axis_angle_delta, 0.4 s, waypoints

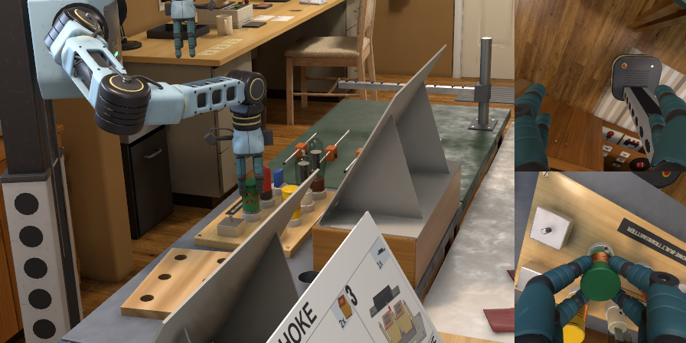R 429 -251 97, 0 0 -100, -3 100 0, 15, tips 19 -15 131, 19 16 130, -19 15 131, -19 -14 131. L 274 341 284, 0 0 -100, 1 -100 0, 112, tips 19 66 131, 19 -66 131, -19 -66 131, -19 66 131. Base. Camera 436 -1952 754, 1 94 -34, 100 -2 -5

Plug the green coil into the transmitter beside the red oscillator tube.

right position: 0.0 0.0 -1.1; gripper: 0.0; thumb: -0.1 0.9 -0.3; index: 0.0 -1.2 -0.5; middle: 0.0 -1.3 -0.5; ring: 0.0 1.1 -0.4
left position: -0.4 -0.3 -0.2; rotation: 0.32 0.11 -0.94 1.1
base: 0.0 0.0 0.0
